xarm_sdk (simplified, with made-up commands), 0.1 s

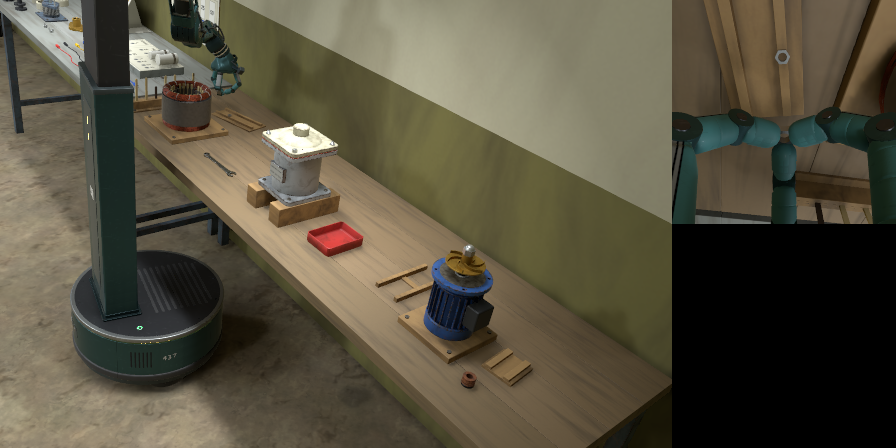R 360 318 88, 0 0 -100, -99 17 0, 8, tips 0 -12 136, 11 7 136, -10 6 136. Base. Camera -478 -1921 986, 46 73 -51, 88 -46 13
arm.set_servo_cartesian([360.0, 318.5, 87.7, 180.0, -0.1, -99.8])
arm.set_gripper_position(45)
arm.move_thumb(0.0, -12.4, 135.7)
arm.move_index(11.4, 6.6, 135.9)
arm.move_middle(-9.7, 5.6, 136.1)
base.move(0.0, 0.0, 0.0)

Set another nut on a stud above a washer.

arm.set_servo_cartesian([375.5, 296.9, 111.6, 180.3, -0.5, -103.3])
arm.set_gripper_position(0)
arm.move_thumb(0.0, -7.4, 132.7)
arm.move_index(3.4, 1.6, 129.9)
arm.move_middle(-2.7, 0.6, 131.1)
